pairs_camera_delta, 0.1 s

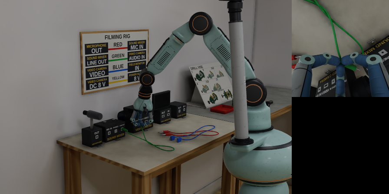R -28 141 1839, -13 93 34, -92 -24 32, 5, tips 0 -10 132, 10 5 133, -10 6 133. Base. Camera 603, 0 -98 -21

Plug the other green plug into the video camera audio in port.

position x=+16 y=-6 z=+15 rotation rx=-1.1 ry=+3.4 rz=+0.2 grip=-2 thumb thumb_x=+0 thumb_y=+1 thumb_z=+0 index index_x=-2 index_y=-1 index_z=-1 middle middle_x=+1 middle_y=+0 middle_z=+0 | base forward=+0 left=+0 turn_left=+0.0
